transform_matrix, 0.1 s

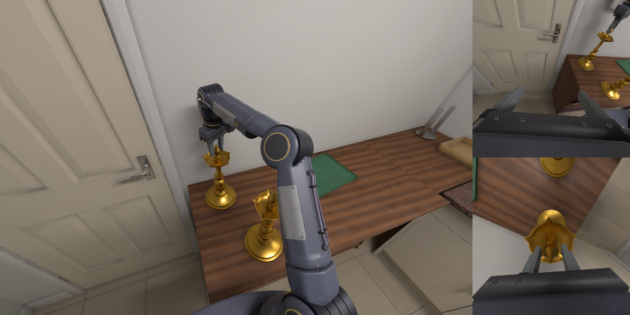R 612 -136 1135, 0 0 -100, -52 85 0, 39. L 185 314 1168, 78 -21 -59, -18 -98 11, 110. Base. Head -19 41. Camera 52 -27 1597, 71 -24 -66, -32 -95 0
right matrix: -0.854 -0.521 0.000 0.612 -0.521 0.854 -0.005 -0.136 0.003 -0.004 -1.000 1.135; gripper: 0.039
left matrix: 0.601 -0.182 0.778 0.185 -0.024 -0.978 -0.209 0.314 0.799 0.107 -0.592 1.168; gripper: 0.110
base: 0.000 0.000 0.000
head: -0.329 0.722

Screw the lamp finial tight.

right matrix: -0.830 -0.558 0.001 0.612 -0.558 0.830 0.004 -0.136 -0.003 0.002 -1.000 1.149; gripper: 0.046
